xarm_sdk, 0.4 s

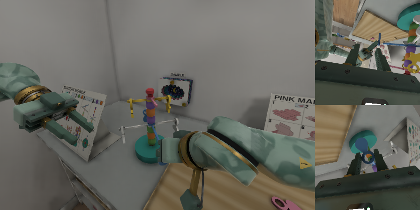R 464 157 153, 32 64 -70, -68 67 30, 33. L 337 340 239, 22 -77 -59, 96 28 -1, 40. Base. Head 31 23. Camera 237 48 417, 79 47 -39, 51 -86 0
right.set_servo_cartesian([463.9, 157.0, 153.2, 156.5, 40.7, -150.3])
right.set_gripper_position(251)
left.set_servo_cartesian([336.8, 339.6, 238.7, -178.8, 53.6, 107.3])
left.set_gripper_position(312)
base.move(0.0, 0.0, 0.0)
head.move(31.0, 23.0)

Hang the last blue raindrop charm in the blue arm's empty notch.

right.set_servo_cartesian([464.2, 162.9, 155.4, 157.2, 42.6, -148.9])
right.set_gripper_position(0)
left.set_servo_cartesian([336.8, 339.5, 238.7, -178.8, 53.6, 107.3])
base.move(-0.1, 0.1, 0.0)
